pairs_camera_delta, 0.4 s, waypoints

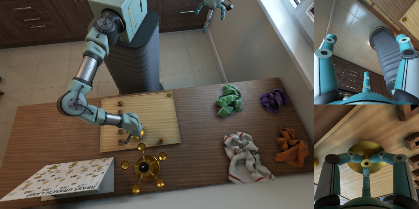R -129 182 986, 2 40 92, -56 -76 34, 20, tips 0 -18 132, 16 8 132, -16 8 132. L 277 -463 828, 2 39 92, -34 87 -36, 142, tips 0 82 147, 71 -41 147, -71 -41 147. Base. Camera 1010, -2 -39 -92

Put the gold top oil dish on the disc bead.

R: position x=+3 y=-25 z=-74 grip=-15 thumb thumb_x=+0 thumb_y=+7 thumb_z=-4 index index_x=-10 index_y=-5 index_z=-7 middle middle_x=+11 middle_y=-5 middle_z=-7 | L: position x=+0 y=+0 z=+0 rotation rx=+0.0 ry=+0.1 rz=+0.0 | base forward=+0 left=+0 turn_left=+0.0
